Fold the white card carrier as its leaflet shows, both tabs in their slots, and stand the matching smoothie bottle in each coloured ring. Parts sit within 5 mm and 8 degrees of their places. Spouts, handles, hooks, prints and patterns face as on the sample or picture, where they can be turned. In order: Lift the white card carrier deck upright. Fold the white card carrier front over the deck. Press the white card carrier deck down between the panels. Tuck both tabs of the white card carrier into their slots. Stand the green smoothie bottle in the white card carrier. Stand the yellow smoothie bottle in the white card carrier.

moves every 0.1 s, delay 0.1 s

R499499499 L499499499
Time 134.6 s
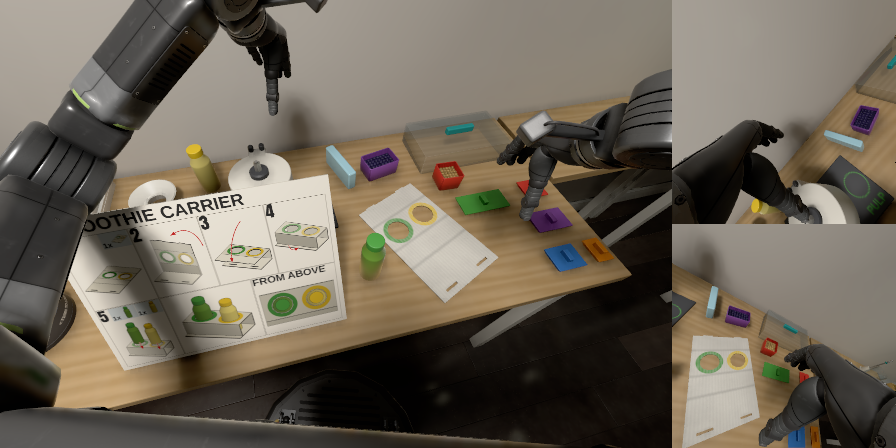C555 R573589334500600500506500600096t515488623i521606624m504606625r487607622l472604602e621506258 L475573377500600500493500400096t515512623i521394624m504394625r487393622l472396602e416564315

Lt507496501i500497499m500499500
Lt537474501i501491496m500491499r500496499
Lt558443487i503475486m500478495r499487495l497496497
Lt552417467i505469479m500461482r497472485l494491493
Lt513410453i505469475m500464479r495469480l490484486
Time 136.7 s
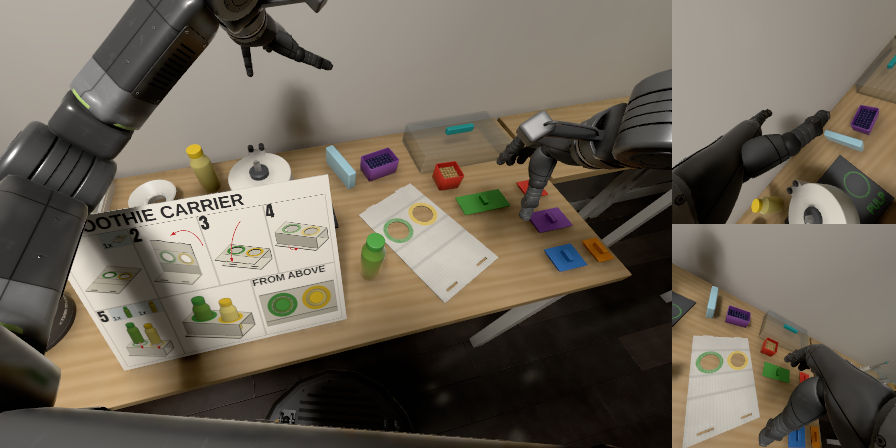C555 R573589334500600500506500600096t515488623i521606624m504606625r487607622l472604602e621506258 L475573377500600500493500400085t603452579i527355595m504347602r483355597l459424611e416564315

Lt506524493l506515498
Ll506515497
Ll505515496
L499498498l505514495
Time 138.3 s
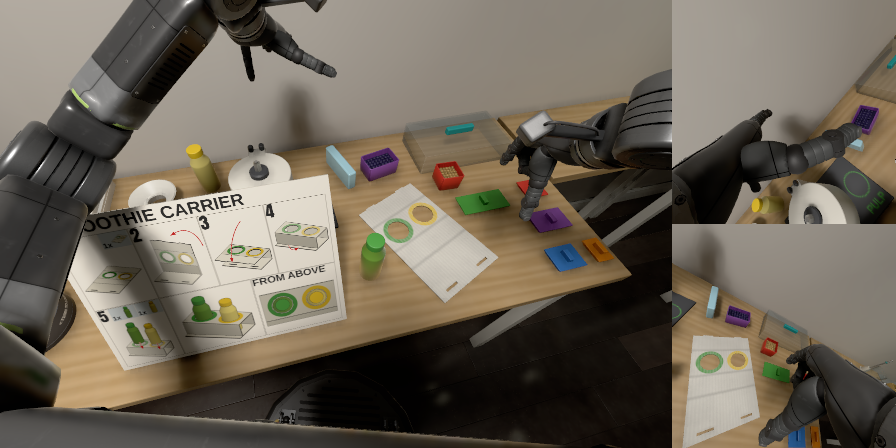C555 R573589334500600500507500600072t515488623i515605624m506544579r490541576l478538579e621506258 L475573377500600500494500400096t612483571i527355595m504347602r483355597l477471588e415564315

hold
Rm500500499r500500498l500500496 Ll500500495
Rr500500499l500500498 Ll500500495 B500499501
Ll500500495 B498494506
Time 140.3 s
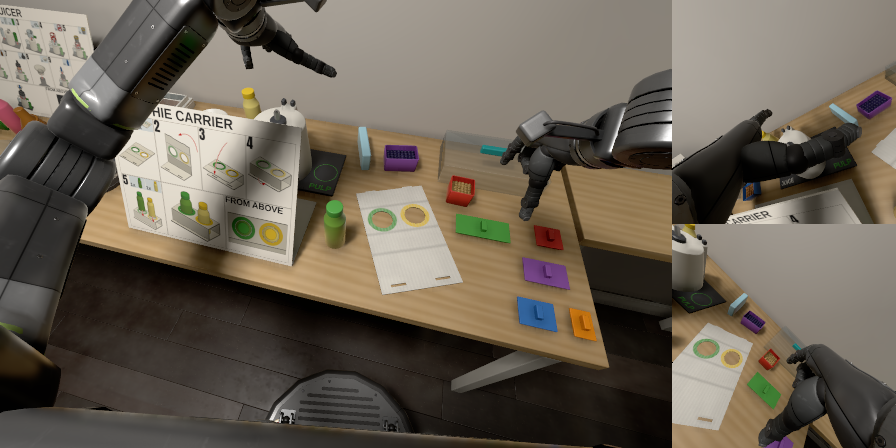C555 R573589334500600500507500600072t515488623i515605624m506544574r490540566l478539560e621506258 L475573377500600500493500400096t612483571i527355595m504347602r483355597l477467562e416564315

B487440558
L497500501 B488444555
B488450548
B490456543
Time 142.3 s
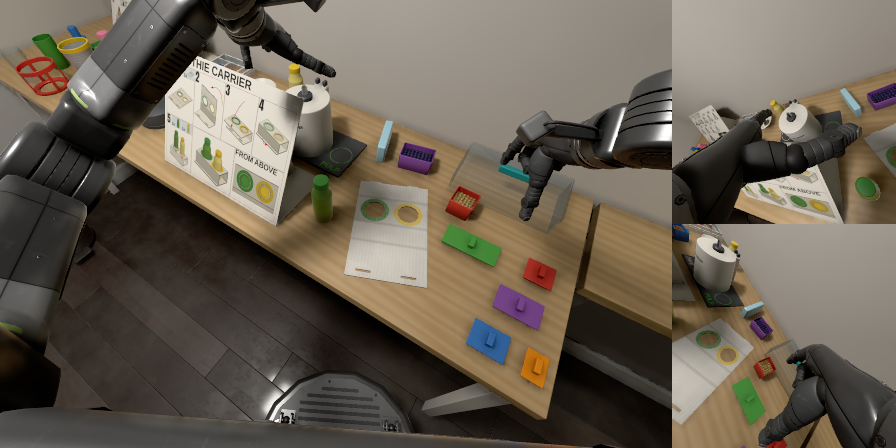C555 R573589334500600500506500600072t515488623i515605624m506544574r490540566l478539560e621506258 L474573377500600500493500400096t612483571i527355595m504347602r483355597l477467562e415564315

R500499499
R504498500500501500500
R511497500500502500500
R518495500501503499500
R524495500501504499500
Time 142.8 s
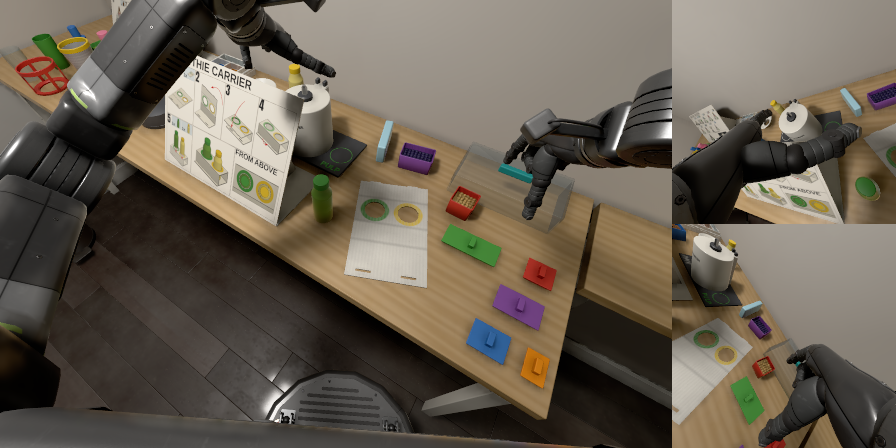C555 R575588334500600500508500600072t515488623i515605624m506544574r490540566l478539560e622506256 L474573377500600500493500400096t612483571i527355595m504347602r483355597l477467562e415564315

R530495500500505500500
R535496498500505500500e511509479
R539497496500506500500e512512476
R541500495500506501500e514517474
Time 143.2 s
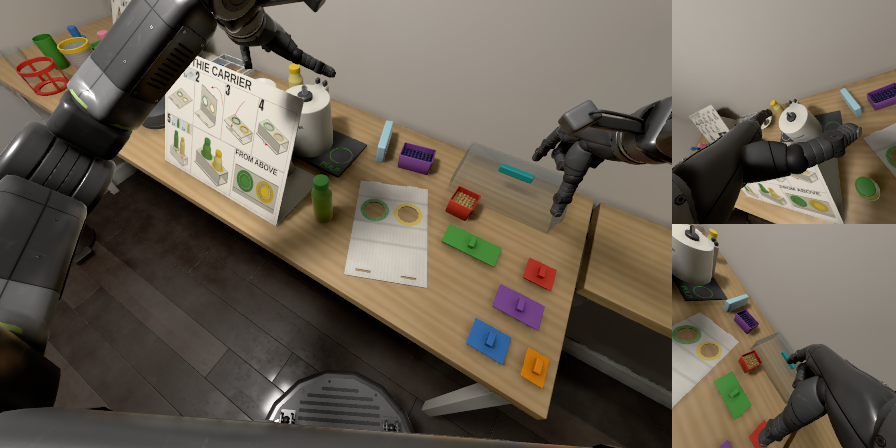C555 R587587334500600500514500599072t515488623i515605624m506544574r490540566l478539560e626510249 L474573377500600500493500400096t612483571i527355595m504347602r483355597l477467562e415564315

R542504493499505503500e515523474
R540508491498504504500
R536512489498503505500
R531518489498502506500e513537477
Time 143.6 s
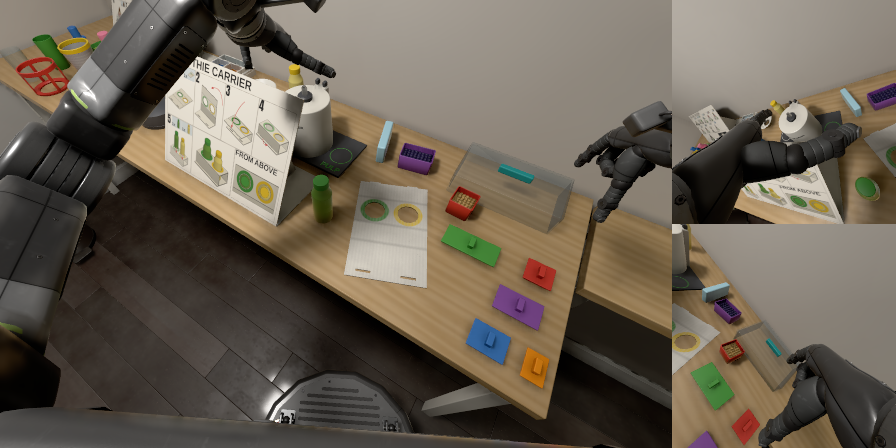C555 R606590331495600499522502598072t515488623i515605624m506544574r490540566l478539560e633522236 L474573377500600500493500400096t612483571i527355595m504347602r483355597l477467562e415564315

R523524491498499508500e511542484
R514530493497496509500e509544490
R504534497498493510500e507548496
R493536501498491510500e505550503
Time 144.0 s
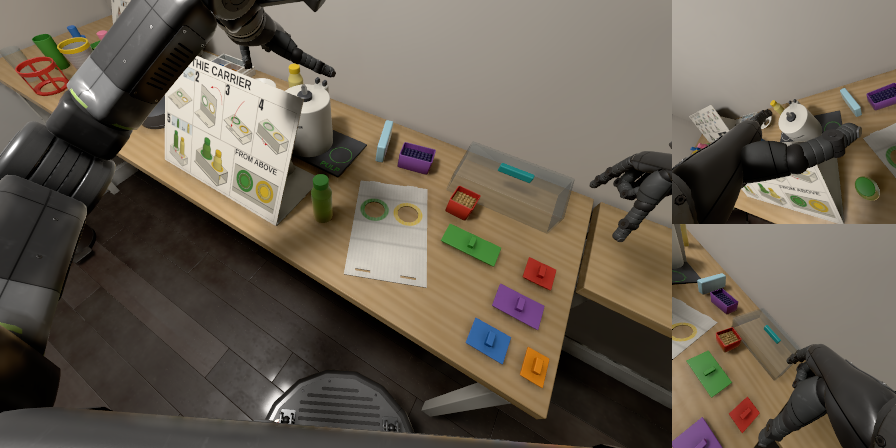C555 R615601328483598495519508598072t515488623i515605624m506544574r490540566l478539560e637540231 L474573377500600500493500400096t612483571i527355595m504347602r483355597l477467562e415564315

R481536506499487510500e501551512
R470535511500484510500e498548518
R460531517502481509500e495542526
R452529520503478508500e491539534
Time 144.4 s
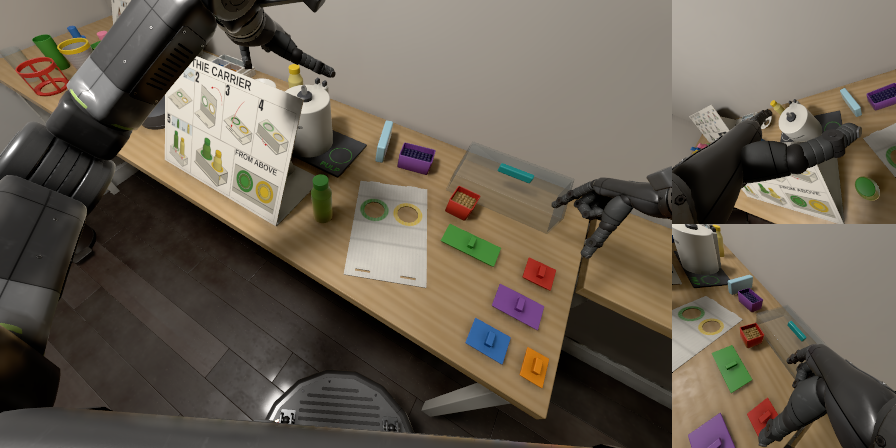C555 R607614330471595490501510599072t515488623i515605624m506544574r490540566l478539560e637556235 L474573377500600500493500400096t612483571i527355595m504347602r483355597l477467562e415564315

R446523523504476507500e488533540
R441517524505475505500e485527544
R438511524506473503500e482520547
R438506522507472502500e480513549
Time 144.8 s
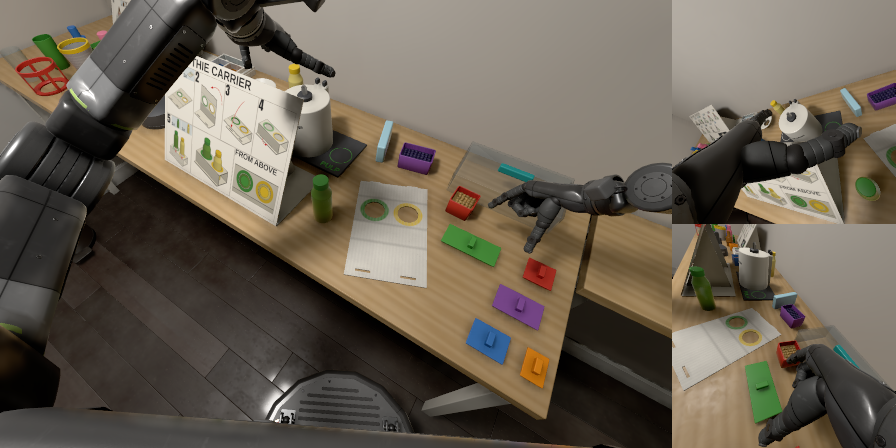C555 R586625339465592484467504594072t515488623i515605624m506544574r490540566l478539560e632570251 L474573377500600500494500400096t612483571i527355595m504347602r483355597l477467562e415564315

R440502521509473500500e478505549
R443498519509474498500e477499547
R447494518510474497500e476493545
R453493515510476495500e476488542
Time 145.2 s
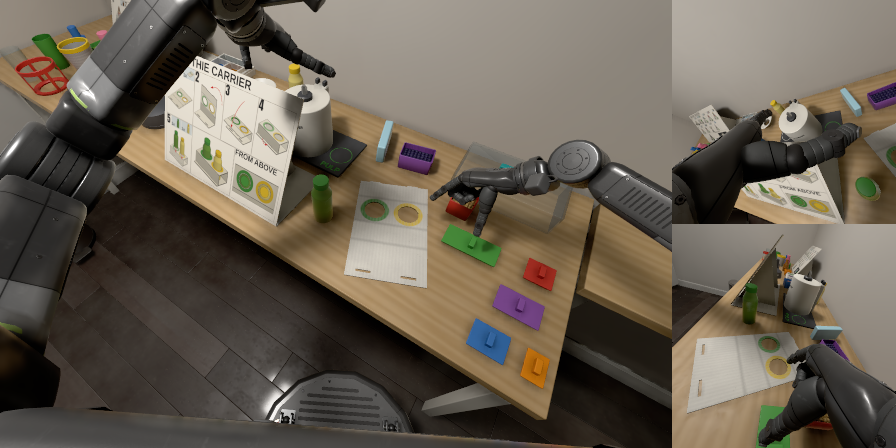C555 R559626350474595482430494571072t515488623i515605624m506544574r490540566l478539560e621572275 L474573377500600500494500400096t612483571i527355595m504347602r483355597l477467562e415564315

R459491514510477494500e476484538
R465490512509479494500e476482534
R469490511509481494500e477482530
R475490510508484494500e479481525
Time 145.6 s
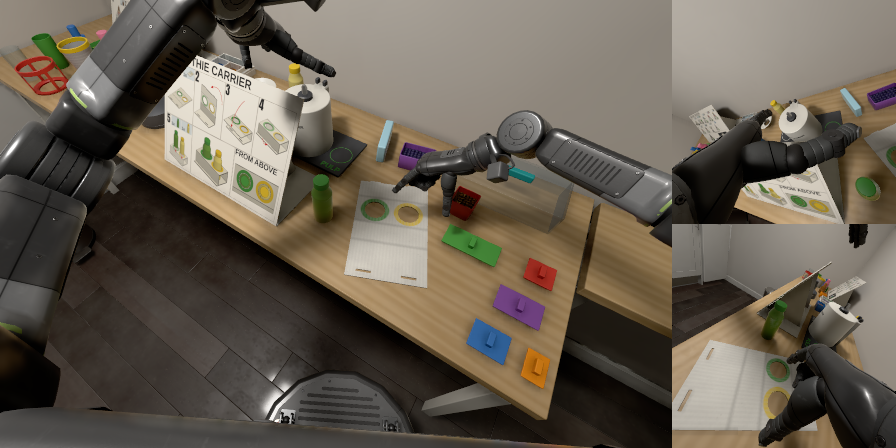C555 R543623356487598488410493544072t515488623i515605624m506544574r490540566l478539560e612565290 L474573377500600500494500400096t612483571i527355595m504347602r483355597l477467562e415564315

R480490509508485494500e481482521
R484490507507488495500e483482518
R488492505505490495500e486486513
R491493505504493496500e488489510
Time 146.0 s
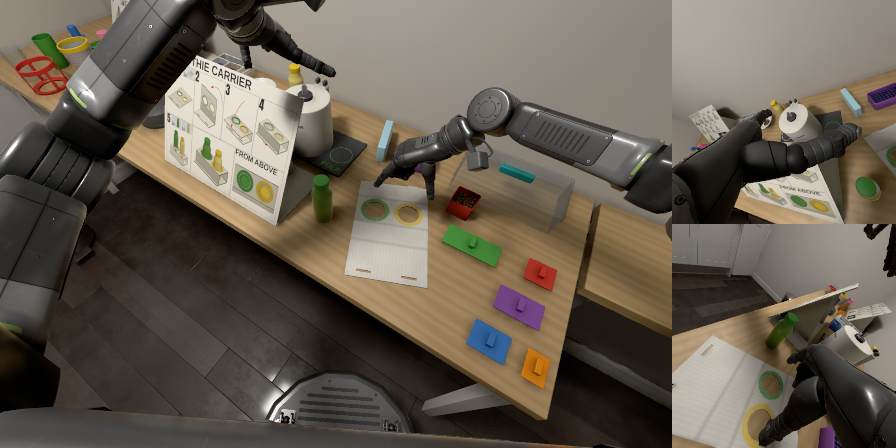C555 R536620359495600496404497526072t515488623i515605624m506544574r490540566l478539560e606559296 L474573377500600500494500400096t612483571i527355595m504347602r483355597l477467562e415564315

R494495503503495497500e492493506
R497497501502497499500e496496503 L500499499
hold
hold
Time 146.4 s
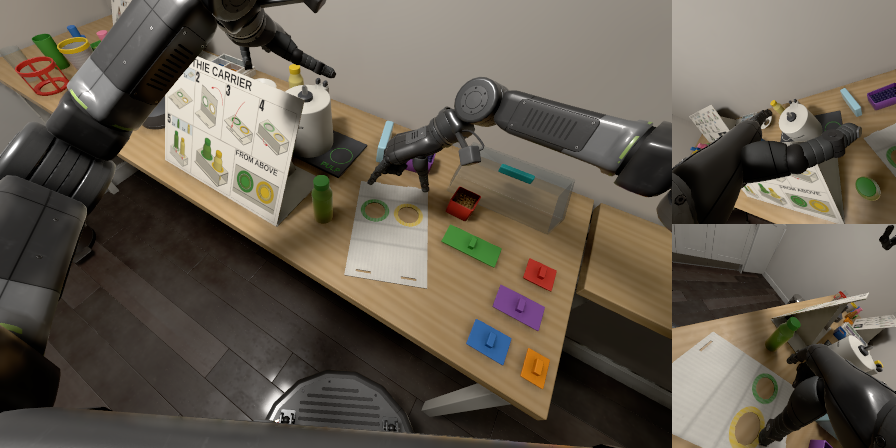C555 R534619361500600500402500518072t515488623i515605624m506544574r490540566l478539560e603556299 L474573377500600500493500400096t612483571i527355595m504347602r483355597l477467562e415564315

hold
hold
R499498499
R499498498
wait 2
R500498499
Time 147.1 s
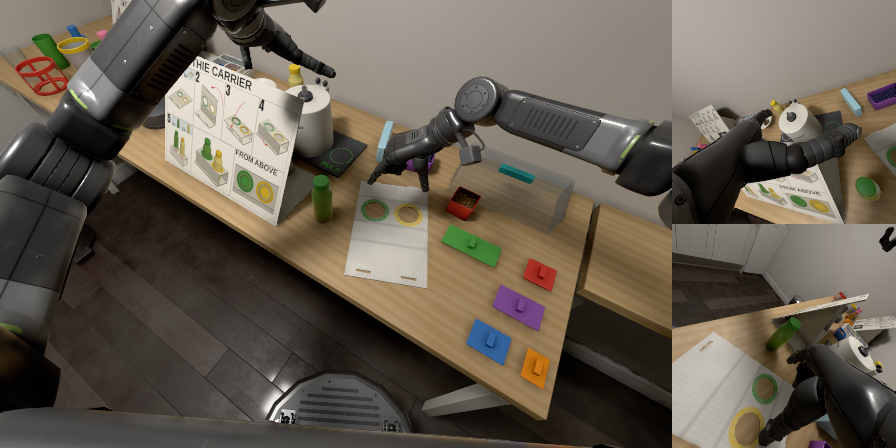C555 R534618361500600500402500518072t515488623i515605624m506544574r490540566l478539560e603556299 L475573377500600500493500400096t612483571i527355595m504347602r483355597l477467562e415564315

hold
hold
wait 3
R500503500t500505502i500489502 L506499493498507500500
R500507501t500511502i500483500 L513499487496515500500
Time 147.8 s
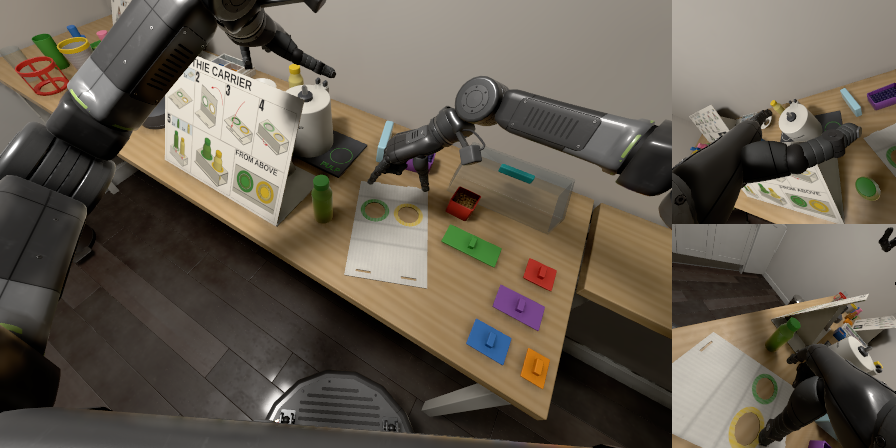C555 R534618361500600500402500518072t515488623i515605624m506544574r490540566l478539560e603556299 L475573377500600499493499400096t612483571i527355595m504347602r483355597l477467562e415564315

R500509501t500511501i500484497 L517499484494519501500
R500508501t500511500i500488490 L517499484494519501500
R500508501t500509496i501489483 L516499484494519500500
R500509501t500510490i501489486 L515501483494519500500
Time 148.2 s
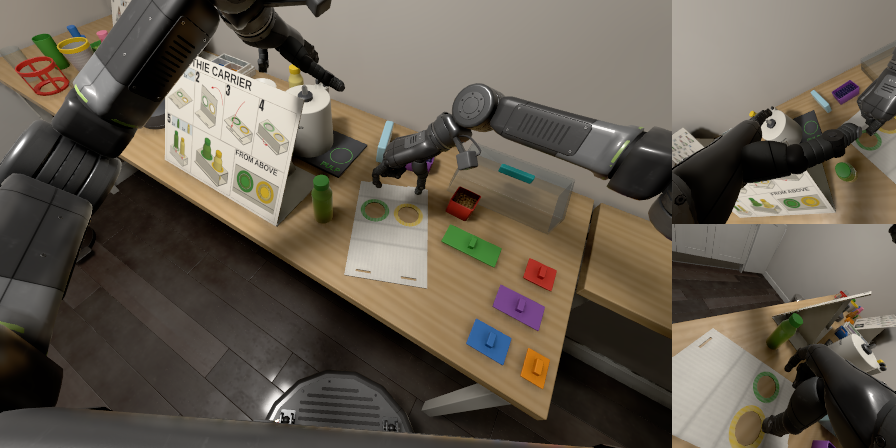C555 R534623362500600500402500518045t515503624i515582616m506544574r490540566l478539560e602559299 L482573369497600491464490407096t612483571i527355595m504347602r483355597l477467562e417564315

R500509501t500513483i500497493 L514504481494519501500
R500508501t500510485i500497498 L514506480495518501500
R500508501t500507494 L513509479495519500500
R500508501t500504504i502491498m500500499r500500499l501501499 L512511478494519500500
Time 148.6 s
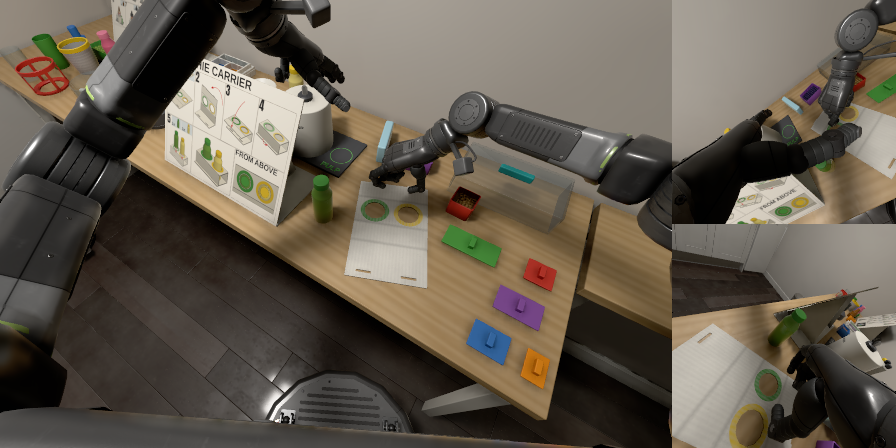C555 R534626363500600500402500518030t516516608i516577608m506544574r490540566l478539560e601560300 L487576363493599485443484419096t612483571i527355595m504347602r483355597l477467562e419565316

R500508501t500500499i500499500m500499500r500501500 L511515476494518501500
R500508502t500501498i500498500m500500499r500501500 L510518474494518501500
R500509502t501509494i501494498m500500498r500500498l500500498 L509522472494519500500
R500508501t500500497i500502500m500500501r500499500l500499500 L507525470494519500500
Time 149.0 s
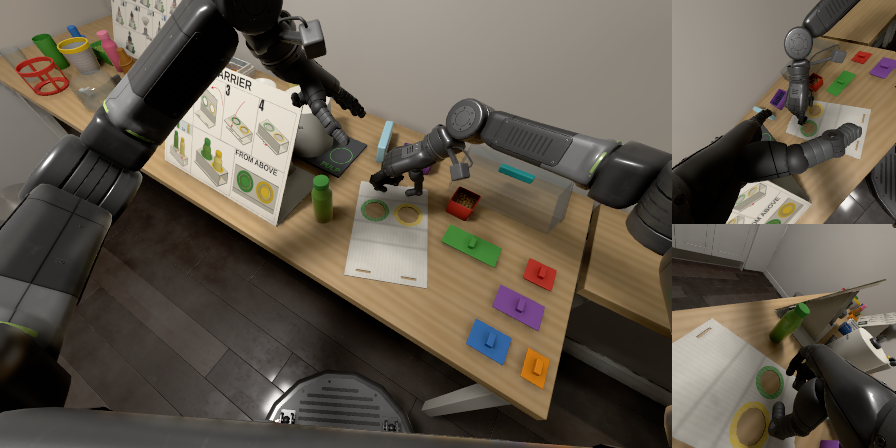C555 R534630364500600500402500518025t516518608i517573607m506543574r490541566l479540559e599563300 L492582353487597479424477439096t612483571i527355595m504347602r483355597l477467562e421569315

R500508501t500500499m500500501 L506529468494519500500
R500508501 L505532466494519501500
R500509501l500500501 L504535465494518501500
R500508502 L504536465494518501500
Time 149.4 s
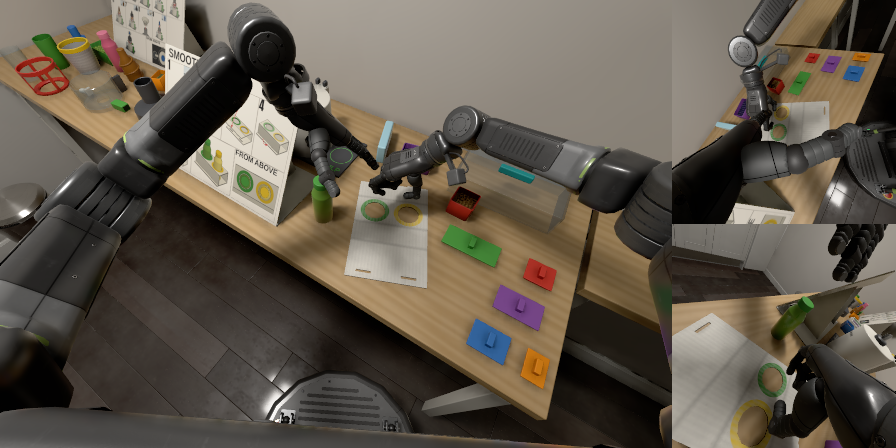C555 R534634365500600500402500518025t516519607i517574607m506543574r490540566l479539559e598565300 L494595339480595476411472465096t612483571i527355595m504347602r483355597l477467562e420577313

R500508502e495502503 L504540466495518500500
R500508501 L504542467495517500500
R501508501 L502547475496513500500
R500508501 L502552483497509500500
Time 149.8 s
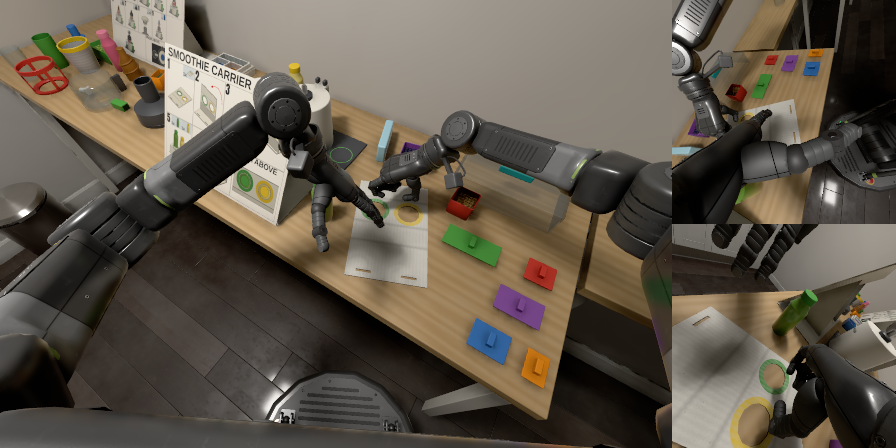C555 R534638366500600500402500518025t516519607i517575607m506543574r490540566l479539560e596566301 L495612326473593475405470490096t612483571i527355595m504347602r483355597l477467562e420587308

R500509501 L500556491
R499508501 L500553496
R500504501 L499533499500501500500
hold
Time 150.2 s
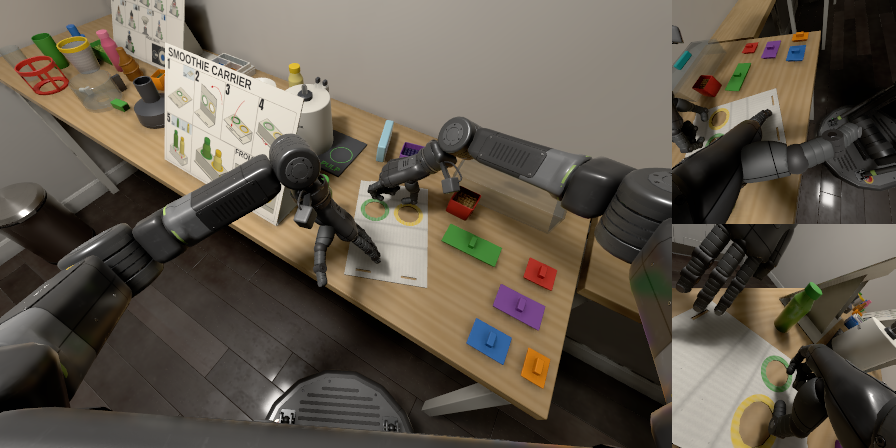C555 R535641367500600500402500518025t516519607i517575607m506543574r490540566l479539560e594569301 L495634322472592474405469496096t612483571i527355595m504347602r483355597l477467562e419596301

L500500499
hold
R500501498
R500512498 L500504499
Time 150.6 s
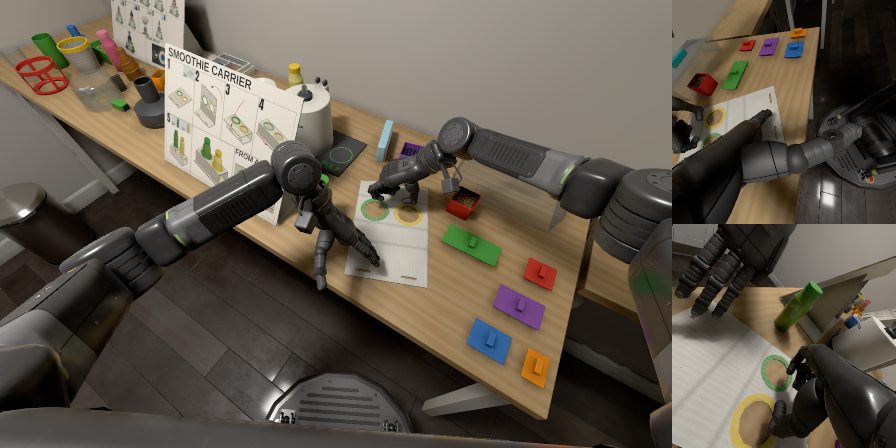C555 R535642367500600500402500518025t516519607i517575607m506543574r490540566l479539560e594570302 L495635322471592474405470497096t612483571i527355595m504347602r483355597l477467562e419597301

R501523497500500499500 L501510499501499500500
R501524497 L501514499
R500516498 L501512500
R500507499501500500500 L501507499
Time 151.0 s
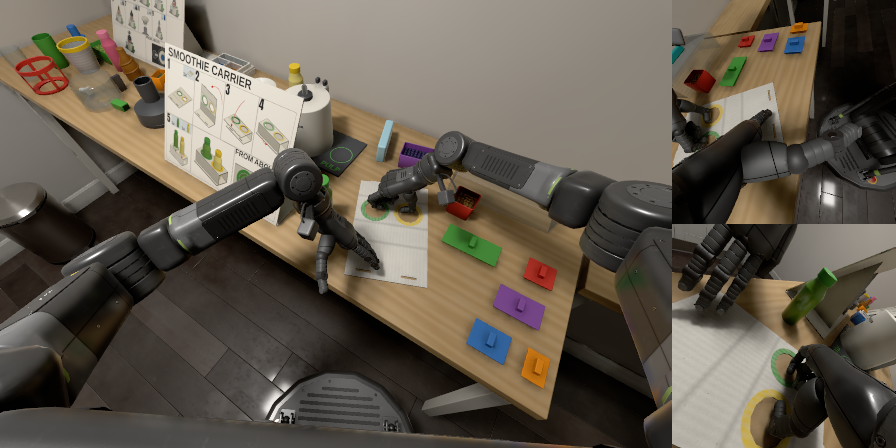C555 R535650366501600499402501518025t516519607i517575607m506543574r490540566l479539560e592574301 L496640322472592475405470496096t612483571i527355595m504347602r483355597l477467562e419599299

L500502499
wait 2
Ri499501501
Rt501499500
L500499500
Ri499501502
hold
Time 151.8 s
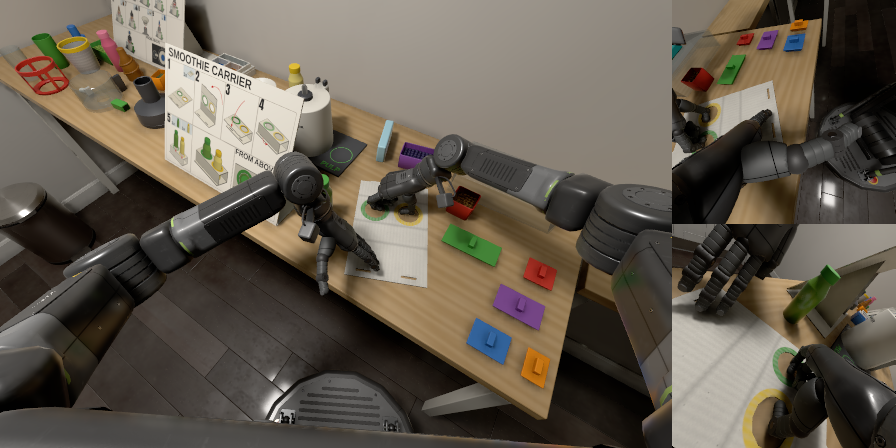C555 R535651366500600500402500518025t516519606i516574607m506543574r490540566l479539560e592575301 L496641323472592475405470495096t612483571i527355595m504347602r483355597l477467562e420599299

hold
R501502499t500505500i500496501
R501504499i500495500
Ri501495500
R502503499i500495501
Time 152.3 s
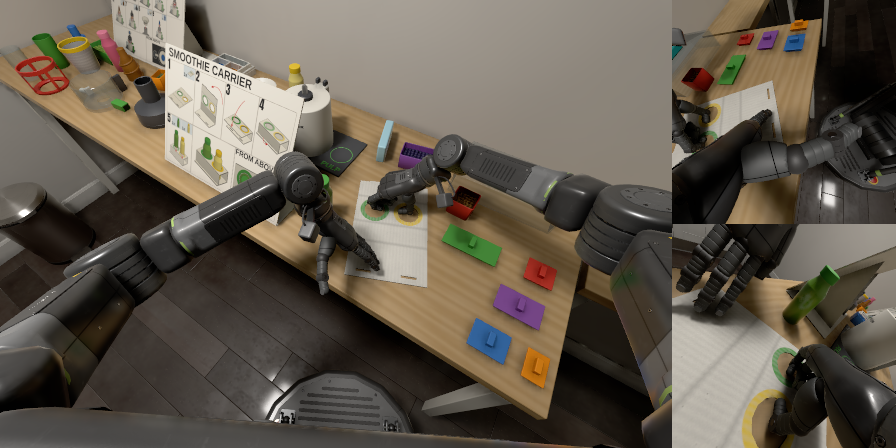C555 R535651367500600500402500518020t517522606i517570607m506543574r490540566l479539560e592575301 L496641323472593475405470495096t612483571i527355595m504347602r483355597l477467562e420599299

R502501499i500496501
Rt500503500i500496501
Rt500503500i500496501 L500499500
Rt500501500i500499500
Rt500503499i500497499m500500498r500501499l500501499
Rm500500497r500501498l500500498
Rt500504499i501495499m500500497r500500497l501500497
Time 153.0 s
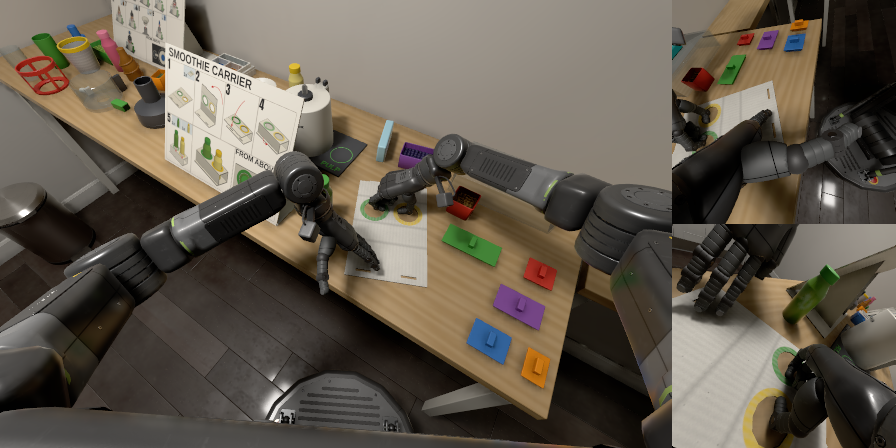C555 R535651367500600500402500518017t517524607i517567607m506543574r490540566l479539559e592575301 L496641323472592475405470495096t612483571i527355595m504347602r483355597l477467562e420599299

R500500495500498500500t500504499i501494499m500500497r500500497l501500497
R498500488499494500500
R496500483499491499500t500506498i501493498m500500497r500501497l500501498
R496500481500490499500
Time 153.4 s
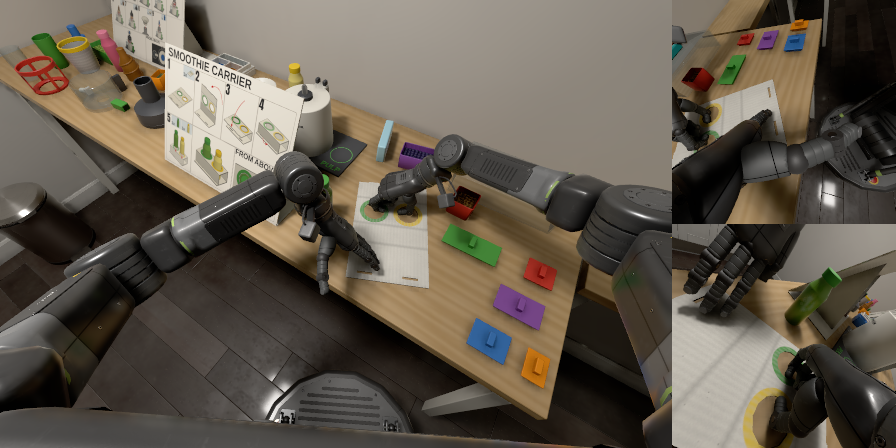C555 R534651364500600500401500513016t517524607i517568608m506544570r490540562l479539556e592575300 L496641323472592475405470496096t612483571i527355595m504347602r483355597l477467562e420599299

R497500484500492500500t500507497i501492497m500500497r500501497l500501498
hold
R499500496t501508496i502490496m500500497r500501498l500501498
hold
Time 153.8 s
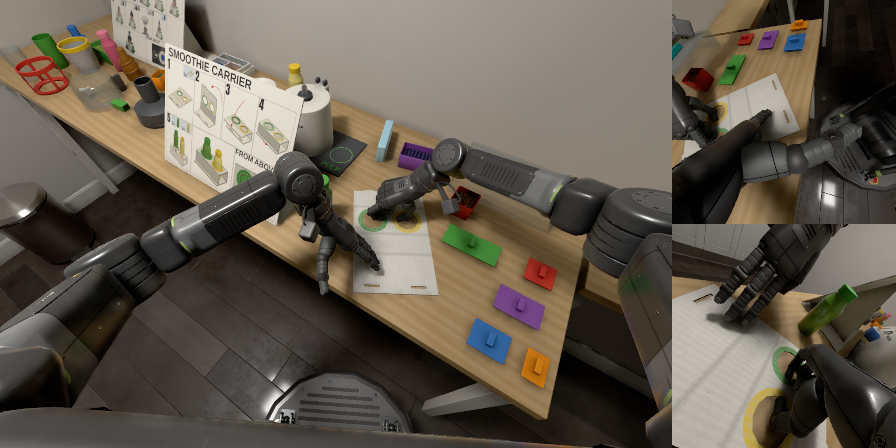C555 R533651360500600500400500504016t517524607i517568608m506544567r490541559l479540554e594575300 L496641323472593475405470495096t612483571i527355595m504347602r483355597l477467562e420599299

Rt501509496i502489496m500501498r499501498l500501498
L499503499
L498509499
Rm500501498r500501499l500500499 L496513499
L495512499
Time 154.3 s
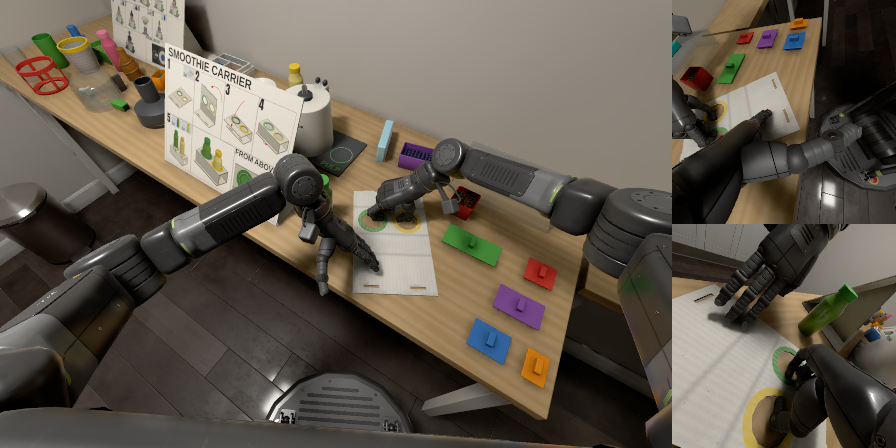C555 R533651360500600500400500504017t517524607i518567608m506545564r490542557l478542552e594575300 L496643323472593475405470496096t612483571i527355595m504347602r483355597l477467562e419600298

R500497498504500499500 L493513498499499501500
R500490497511500499500 L492515498m498503503r499502502
R500484495517500499500e527485488 L492515498m497504505
R500481493519500500500e528482487 L494512498m497504506r497504504
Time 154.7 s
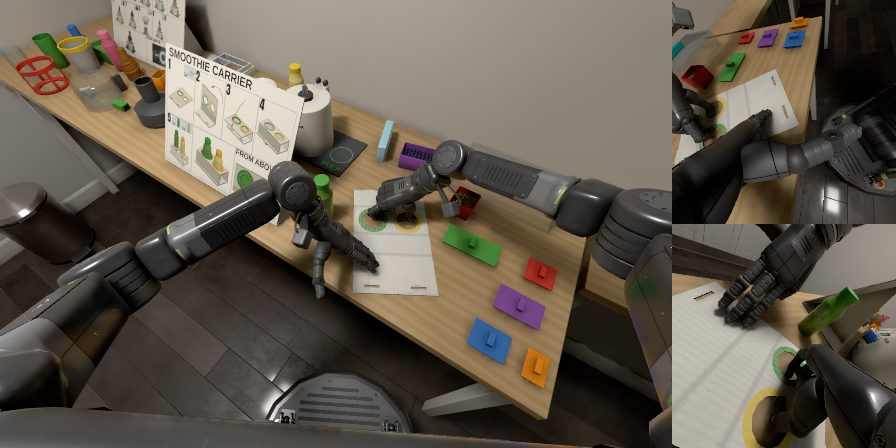C555 R534650360501600506400501505017t517524607i517567608m506545563r490543556l478542551e597574299 L495646323476594475404474495096t612483571i527355595m507343596r485352593l477467562e418601296

R500481492519500500500 Lm496505507
R500482490519499500500 Lr497505506
R499482489519499499500
R499483488519500499500
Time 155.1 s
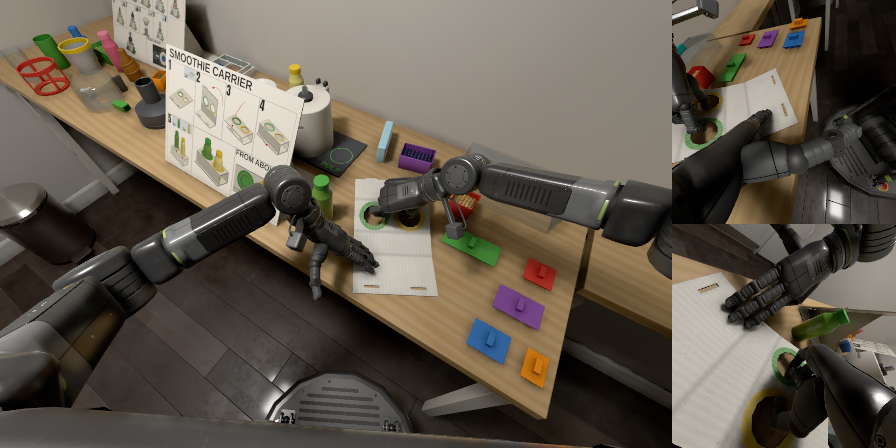C555 R534642358502593536400500504017t517524607i517567608m506545563r490543556l478542551e609566292 L494647324478594476403476495096t612483571i527355595m508341594r485350591l477467562e416602296

R499484486519500500500
R498484484519499501500
R498486483518499500500
R498488483519499500500
